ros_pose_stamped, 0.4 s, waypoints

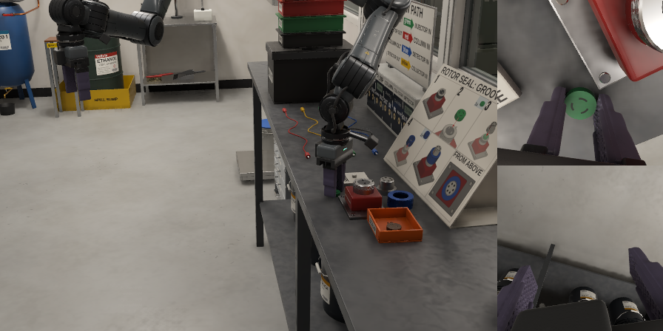R 533 44 222, 0 0 -100, 0 -100 0, 94. L 108 578 16, 0 0 -100, 94 35 0, 30. Base. Camera 1019 1577 602, -52 -78 -36, -83 56 -2
right_pose: {position: {x: 0.5328, y: 0.0436, z: 0.2224}, orientation: {x: 1.000, y: 0.000, z: 0.000, w: 0.000}}
right_gripper: {position: 0.0940}
left_pose: {position: {x: 0.1080, y: 0.5776, z: 0.0156}, orientation: {x: -0.569, y: -0.823, z: -0.001, w: 0.001}}
left_gripper: {position: 0.0299}
base: {forward: 0.0000, left: 0.0000, turn_left: 0.000}

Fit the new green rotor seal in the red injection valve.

left_pose: {position: {x: 0.1080, y: 0.5947, z: 0.0690}, orientation: {x: -0.585, y: -0.811, z: -0.002, w: 0.001}}
left_gripper: {position: 0.0209}
